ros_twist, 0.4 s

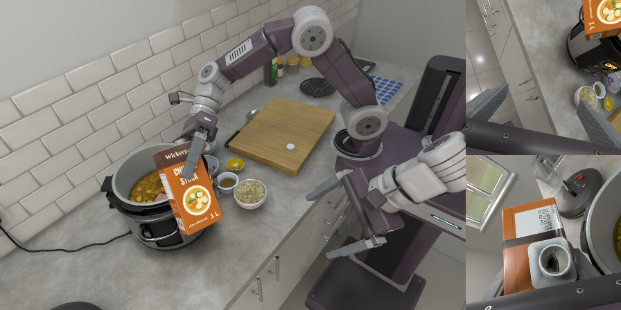R 525 -408 324, 82 32 -47, -7 -77 -64, 61. L 415 -101 279, 24 -53 -81, -55 -76 34, 110. Camera 755 32 807, -49 -55 -68, -67 73 -10

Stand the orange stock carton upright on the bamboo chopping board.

right_twist: {linear: {x: -0.045, y: 0.042, z: -0.009}, angular: {x: -0.58, y: 0.10, z: 0.41}}
right_gripper: {position: 0.051}
left_twist: {linear: {x: 0.005, y: -0.112, z: -0.006}, angular: {x: -0.27, y: -0.44, z: -0.42}}
left_gripper: {position: 0.110}
